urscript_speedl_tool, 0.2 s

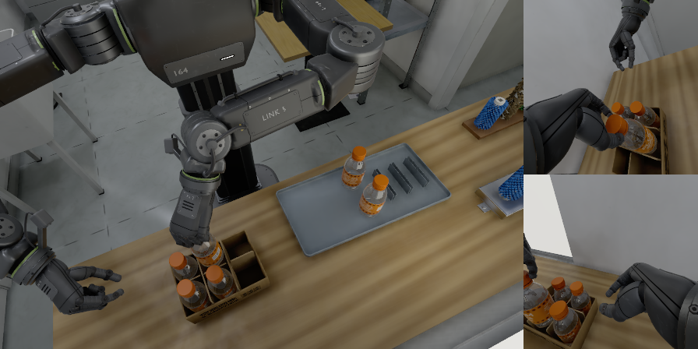R -311 532 131, 59 77 25, 40 0 -92, 6, tips 13 26 104, 13 52 105, 5 37 62, -8 34 56, -18 33 50. L -170 512 216, -2 100 -1, 40 1 92, 16, tips 12 -19 105, 13 -58 106, 5 -36 57, -8 -35 50, -18 -34 46. Base. Camera 1610, -7 83 55, 100 9 0

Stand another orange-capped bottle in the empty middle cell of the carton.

speedl(in_tool([0.000, 0.000, 0.000, 0.00, 0.00, 0.00]), a=5) # right
rq_move(235) # right
set_thumb([0.000, 0.000, 0.000]) # right
set_index([0.000, 0.000, 0.000]) # right
set_middle([0.000, 0.000, 0.000]) # right
set_ring([0.000, 0.000, 0.000]) # right
set_little([0.000, 0.000, 0.000]) # right
speedl(in_tool([-0.003, -0.001, 0.114, 0.03, 0.01, 0.00]), a=5) # left
rq_move(253) # left
set_thumb([0.000, 0.000, 0.000]) # left
set_index([0.000, 0.000, 0.000]) # left
set_middle([0.000, 0.000, 0.000]) # left
set_ring([0.000, 0.000, 0.000]) # left
set_little([0.000, 0.000, 0.000]) # left
set_base([0.000, 0.000, 0.00])
